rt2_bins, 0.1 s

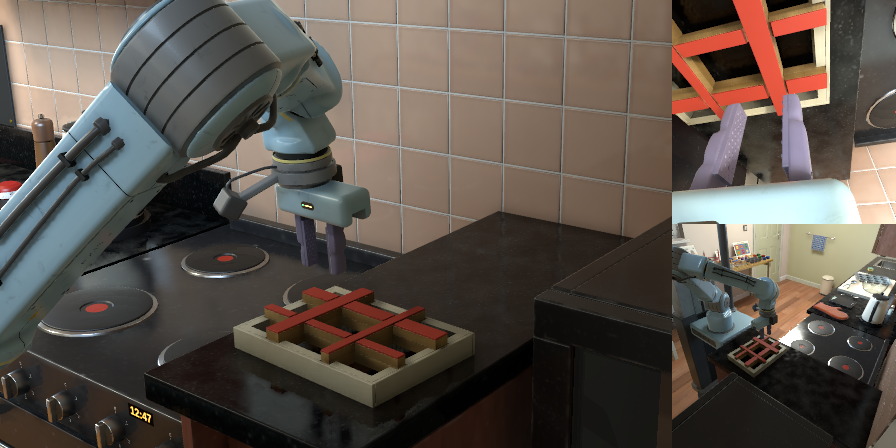R 495 -76 1087, 7 0 -100, 4 100 0, 32. Camera -260 -825 1471, 69 65 -31, 68 -74 -4

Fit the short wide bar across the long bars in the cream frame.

0 128 128 138 128 128 128 141
